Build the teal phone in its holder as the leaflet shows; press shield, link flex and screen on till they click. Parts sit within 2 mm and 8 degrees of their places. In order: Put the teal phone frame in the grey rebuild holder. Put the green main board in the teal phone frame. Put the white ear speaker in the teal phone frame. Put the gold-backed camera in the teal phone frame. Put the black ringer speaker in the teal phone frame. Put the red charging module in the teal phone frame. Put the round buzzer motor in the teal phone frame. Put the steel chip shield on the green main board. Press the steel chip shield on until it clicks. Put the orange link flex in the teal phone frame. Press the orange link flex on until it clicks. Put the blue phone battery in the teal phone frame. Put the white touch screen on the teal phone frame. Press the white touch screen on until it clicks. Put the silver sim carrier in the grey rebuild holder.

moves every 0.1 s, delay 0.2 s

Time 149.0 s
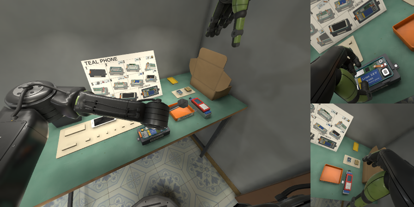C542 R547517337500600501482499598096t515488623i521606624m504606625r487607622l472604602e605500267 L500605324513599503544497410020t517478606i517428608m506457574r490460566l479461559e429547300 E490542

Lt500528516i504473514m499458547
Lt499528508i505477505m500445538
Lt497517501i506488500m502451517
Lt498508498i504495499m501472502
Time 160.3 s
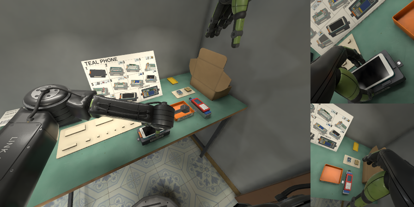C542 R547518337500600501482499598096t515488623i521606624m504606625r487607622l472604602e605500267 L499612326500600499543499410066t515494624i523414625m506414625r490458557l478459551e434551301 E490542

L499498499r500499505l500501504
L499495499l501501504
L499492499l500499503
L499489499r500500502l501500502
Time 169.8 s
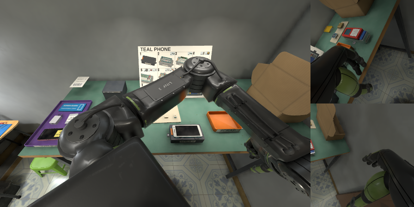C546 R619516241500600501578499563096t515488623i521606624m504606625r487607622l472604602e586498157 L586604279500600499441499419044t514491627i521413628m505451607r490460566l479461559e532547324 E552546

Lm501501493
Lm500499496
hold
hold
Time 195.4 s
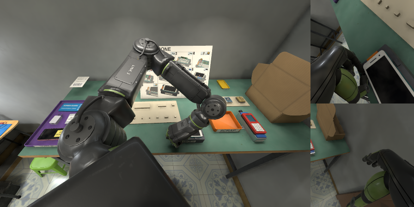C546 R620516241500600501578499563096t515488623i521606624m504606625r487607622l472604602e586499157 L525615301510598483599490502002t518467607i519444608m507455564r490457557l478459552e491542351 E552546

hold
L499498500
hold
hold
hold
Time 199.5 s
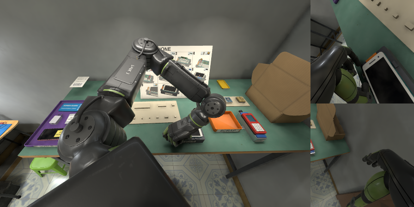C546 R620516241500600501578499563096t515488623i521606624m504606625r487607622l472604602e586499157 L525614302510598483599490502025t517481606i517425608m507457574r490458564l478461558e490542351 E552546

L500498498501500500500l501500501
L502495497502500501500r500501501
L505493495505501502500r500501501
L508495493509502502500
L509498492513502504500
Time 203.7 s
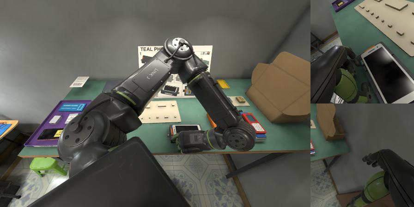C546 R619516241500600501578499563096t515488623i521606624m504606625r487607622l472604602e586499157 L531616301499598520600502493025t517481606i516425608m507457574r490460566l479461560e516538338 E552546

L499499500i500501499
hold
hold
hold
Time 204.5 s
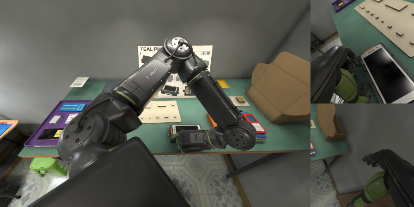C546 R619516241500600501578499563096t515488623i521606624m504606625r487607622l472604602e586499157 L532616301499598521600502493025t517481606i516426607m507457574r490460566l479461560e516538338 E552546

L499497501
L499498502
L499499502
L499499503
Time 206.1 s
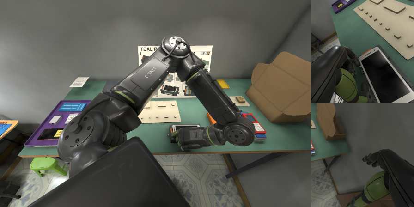C546 R620516241500600501578499563096t515488623i521606624m504606625r487607622l472604602e586498157 L532615303499598521600503493025t517481606i516426607m507457574r490460566l479461560e514538339 E552546

hold
L499499500
L499496500
L498496498
L498497495
L498499494
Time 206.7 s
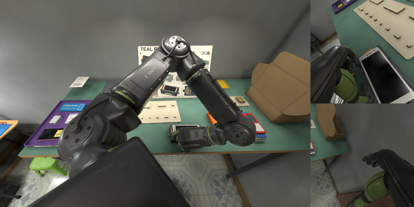C546 R620516241500600501578499563096t515488623i521606624m504606625r487607622l472604602e586499157 L532614303499598521600502493025t517481606i516425608m507457574r490460566l479461560e514537339 E552546

L498502495i500501500
L499503497
L499503499
hold
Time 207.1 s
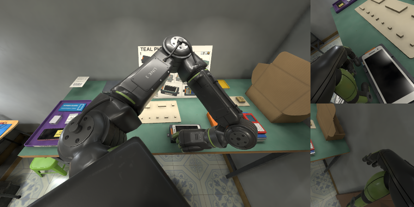C546 R619516241500600501578499563096t515488623i521606624m504606625r487607622l472604602e586499157 L532615301499598521600502493025t517481606i516425608m507457574r490460566l479461560e516538338 E552546

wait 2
L498500500
L498501500
L498501501
L499500502
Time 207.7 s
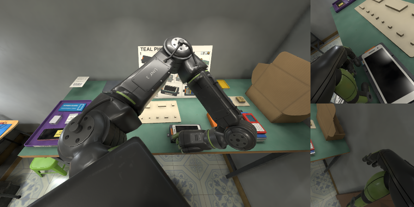C546 R619516241500600501578499563096t515488623i521606624m504606625r487607622l472604602e586499157 L531615301499598521600502493025t517481606i516426608m507457574r490460566l479461560e516538338 E552546

L499499502
L499499503i500500499
L499499504
L499499500
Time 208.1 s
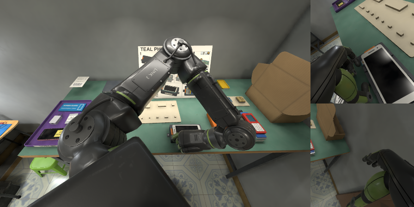C546 R619516241500600501578499563096t515488623i521606624m504606625r487607622l472604602e586499157 L531616301499598520600502493025t517481606i516426608m507457574r490460566l479461560e516538339 E552546

L498499500
hold
hold
hold
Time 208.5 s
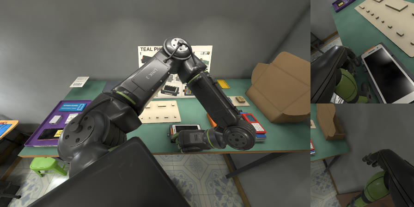C546 R619516242500600501578499563096t515488623i521606624m504606625r487607622l472604602e586498157 L531616301499598521600502493025t517481606i516426607m507457574r490460566l479461560e516539338 E552546

hold
L499500501
hold
L499499501
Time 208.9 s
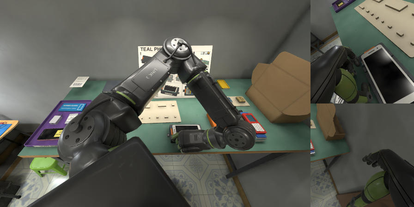C546 R619516241500600501578499563096t515488623i521606624m504606625r487607622l472604602e586499157 L531616301499598521600502493025t517481606i516426607m507457574r490460566l479461560e516539338 E552546

hold
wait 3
L499500501
hold
L499499501
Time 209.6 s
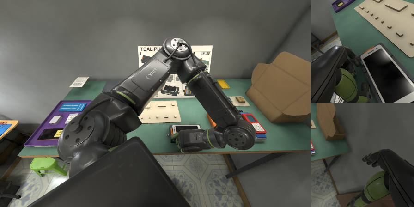C546 R619516241500600501578499563096t515488623i521606624m504606625r487607622l472604602e586499157 L531616301499598521600502493025t517481606i516426607m507457574r490460566l479461560e516539339 E552546

L499499501
L499499501
L498499501
L498499501
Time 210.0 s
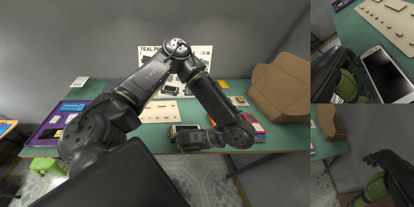C546 R619516241500600501578499563096t515488623i521606624m504606625r487607622l472604602e586499157 L531616302499598521600502493025t517481606i516426607m507457574r490460566l479461560e515539339 E552546

hold
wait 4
L499499501
hold
L499499502
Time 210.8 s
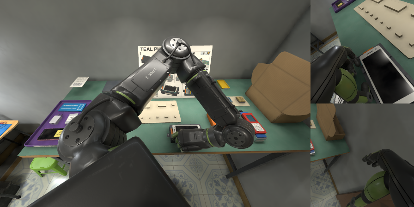C546 R619516241500600501578499563096t515488623i521606624m504606625r487607622l472604602e586499157 L531616302499598521600502493025t517481606i516426607m507457574r490460566l479461560e515539339 E552546

hold
L499499501
L499499501
hold
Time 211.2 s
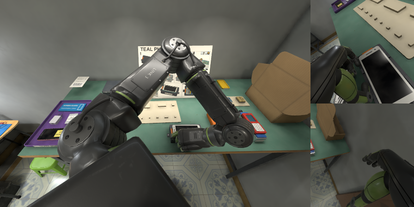C546 R619516241500600501578499563096t515488623i521606624m504606625r487607622l472604602e586499157 L531615303499598521600502493025t517481606i516426607m507457574r490460566l479461560e515538339 E552546

L499499501
hold
hold
Li500500501
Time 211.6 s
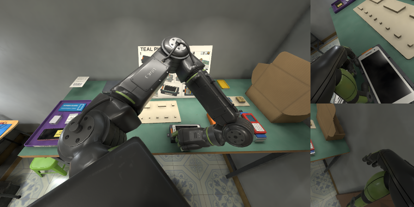C546 R619516241500600501578499563096t515488623i521606624m504606625r487607622l472604602e586499157 L531615303499598521600502493025t517481606i516426607m507457574r490460566l479461560e514538339 E552546

hold
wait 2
L499499499
L499497497
L499493494
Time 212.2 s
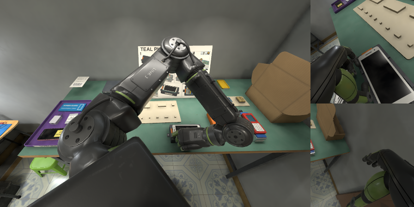C546 R619516241500600501578499563096t515488623i521606624m504606625r487607622l472604602e586499157 L531615303499598521600502493025t517481606i516426608m507457574r490460566l479461560e514538339 E552546

L499488492
L499479492
L499471493
L498468495e496476494
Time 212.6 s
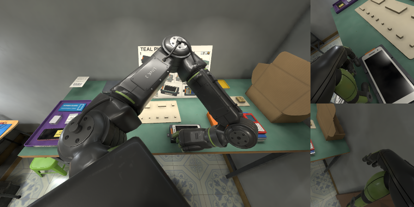C546 R619516241500600501578499563096t515488623i521606624m504606625r487607622l472604602e586499157 L531611300499598521600502493025t517481606i516426608m507457574r490460566l479461560e515536338 E552546

L498469496e495467490
L499476498e495474492
L499484499
L499492500
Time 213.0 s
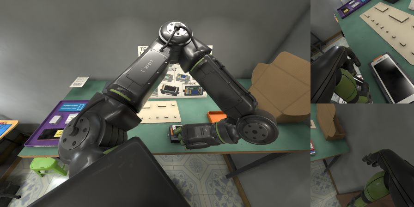C546 R619516241500600501578499563096t515488623i521606624m504606625r487607622l472604602e586499157 L532598298500598521600502493025t517481606i516426608m507457574r490460566l479461560e513524335 E552546

hold
hold
hold
hold
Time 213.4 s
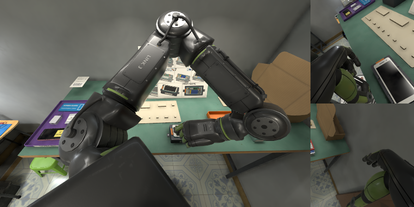C546 R620516241500600501578499563096t515488623i521606624m504606625r487607622l472604602e586499157 L532595298499598521600502493025t517481606i516426608m507457574r490460566l479461560e512523335 E552546

hold
hold
hold
hold
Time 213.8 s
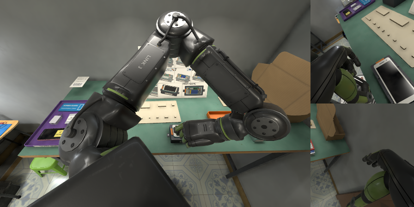C546 R619516241500600501578499563096t515488623i521606624m504606625r487607622l472604602e586499157 L532595298499598521600502493025t517481606i516426608m507457574r490460566l479461560e512523335 E552546

hold
hold
hold
hold
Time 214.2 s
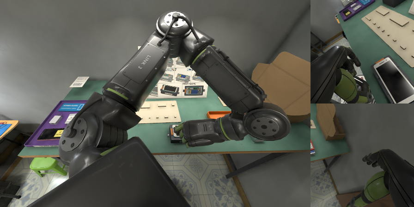C546 R620516241500600501578499563096t515488623i521606624m504606625r487607622l472604602e586499157 L532595298499598521600502493025t517481606i516426608m507457574r490460566l479461560e512523335 E552546

done
